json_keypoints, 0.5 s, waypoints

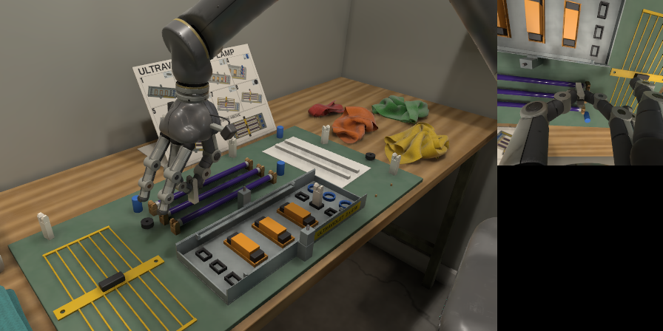R 653 13 138, 2 7 -100, 8 99 8, 5, tips 0 -15 174, 30 96 176, 0 13 177, -30 95 176. Base. Camera 170 484 565, 51 -70 -50, -81 -59 1
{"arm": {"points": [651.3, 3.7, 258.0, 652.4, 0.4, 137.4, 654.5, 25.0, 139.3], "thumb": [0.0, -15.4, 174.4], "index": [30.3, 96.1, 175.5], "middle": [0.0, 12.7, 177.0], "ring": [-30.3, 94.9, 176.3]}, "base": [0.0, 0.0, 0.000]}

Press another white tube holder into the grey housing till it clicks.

{"arm": {"points": [582.3, 55.8, 228.1, 582.2, 54.4, 107.7, 585.8, 74.0, 109.2], "thumb": [0.0, 10.8, 160.4], "index": [30.3, 94.2, 175.9], "middle": [0.0, -26.9, 152.0], "ring": [-30.3, 94.9, 175.6]}, "base": [0.2, 0.0, 0.000]}
